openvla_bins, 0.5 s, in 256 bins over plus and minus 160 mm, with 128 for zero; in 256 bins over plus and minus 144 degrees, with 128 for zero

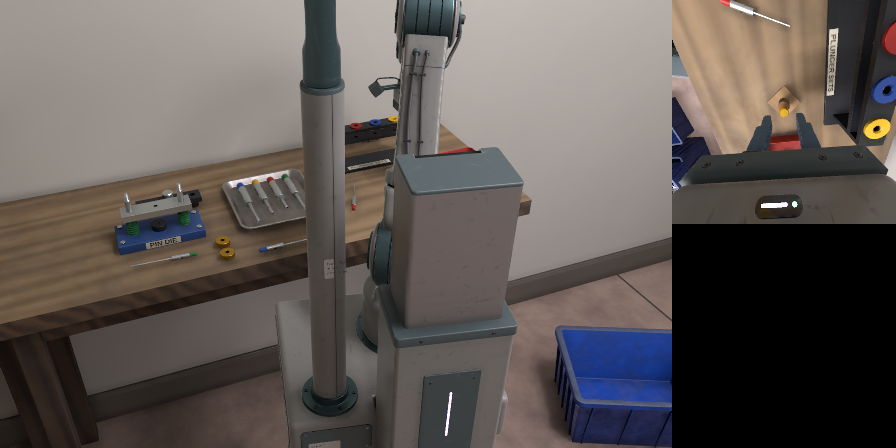R 170 -182 1553, 1 84 55, -34 -51 79, 35. Base. Camera 808, -1 -83 -56

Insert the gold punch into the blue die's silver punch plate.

127 149 142 128 128 128 80 128 128 128
